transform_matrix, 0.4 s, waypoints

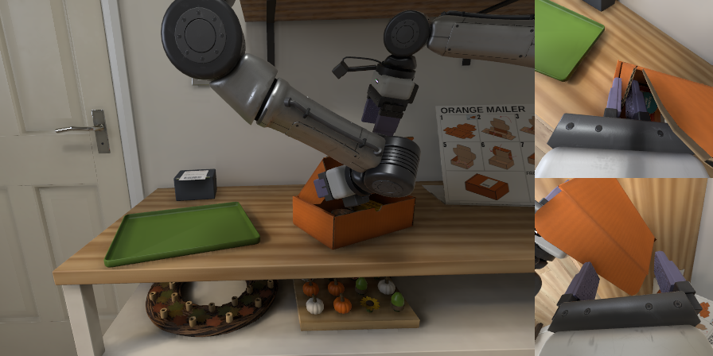R 238 10 237, 30 15 -94, 95 -10 29, 86. L 204 122 117, 81 43 -40, 50 -86 7, 11. Base. Camera -381 241 288, 97 0 -25, -1 -100 -3
right matrix: 0.047 0.953 0.301 0.238 0.984 -0.096 0.151 0.010 0.172 0.289 -0.942 0.237; gripper: 0.086
left matrix: 0.318 0.499 0.806 0.204 0.253 -0.864 0.435 0.122 0.914 0.066 -0.401 0.117; gripper: 0.011
base: 0.000 0.000 0.000

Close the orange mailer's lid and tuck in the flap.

right matrix: 0.048 0.951 0.306 0.239 0.984 -0.097 0.150 0.011 0.172 0.294 -0.940 0.236
left matrix: 0.330 0.502 0.799 0.155 0.263 -0.862 0.433 0.117 0.906 0.067 -0.417 0.143; gripper: 0.020
